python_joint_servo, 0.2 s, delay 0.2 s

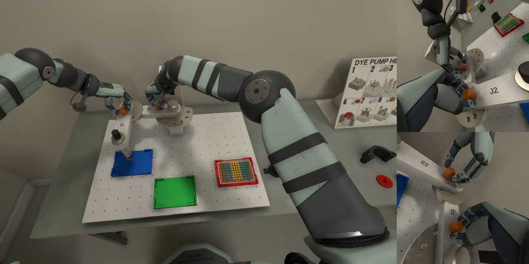R joints 109 -8 49 51 26 -23 -56, 638 91 160, 4 -3 -100, 66 75 0, 24, tips 12 20 104, 18 58 105, 3 57 105, -10 57 102. L joints 110 39 65 71 47 -35 -106, 600 206 187, 0 0 -100, -46 89 0, 23, tips 13 -21 104, 17 -57 105, 3 -56 105, -11 -56 102. Torso joints 754. Base. Head -6 53. Camera 130 -6 651, 60 -6 -80, -11 -99 0
right.servo_j([1.895, -0.147, 0.853, 0.897, 0.456, -0.393, -0.980])
right.gripper.move(0.024)
right.move_thumb(0.012, 0.020, 0.104)
right.move_index(0.018, 0.058, 0.105)
right.move_middle(0.003, 0.057, 0.105)
right.move_ring(-0.010, 0.057, 0.102)
left.servo_j([1.922, 0.686, 1.141, 1.231, 0.814, -0.608, -1.858])
left.gripper.move(0.023)
left.move_thumb(0.013, -0.021, 0.104)
left.move_index(0.017, -0.057, 0.105)
left.move_middle(0.003, -0.056, 0.105)
left.move_ring(-0.011, -0.056, 0.102)
torso.move(0.754)
base.move(0.000, 0.000, 0.000)
head.move(-0.105, 0.924)

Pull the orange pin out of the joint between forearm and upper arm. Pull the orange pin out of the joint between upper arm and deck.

right.servo_j([1.891, -0.150, 0.850, 0.890, 0.456, -0.396, -0.981])
right.gripper.move(0.012)
right.move_thumb(0.013, 0.026, 0.104)
right.move_index(0.018, 0.052, 0.105)
right.move_middle(0.003, 0.049, 0.105)
right.move_ring(-0.010, 0.047, 0.102)
left.servo_j([1.917, 0.688, 1.141, 1.236, 0.809, -0.602, -1.857])
left.gripper.move(0.016)
left.move_thumb(0.013, -0.022, 0.104)
left.move_index(0.017, -0.051, 0.105)
left.move_middle(0.003, -0.053, 0.104)
left.move_ring(-0.011, -0.046, 0.102)
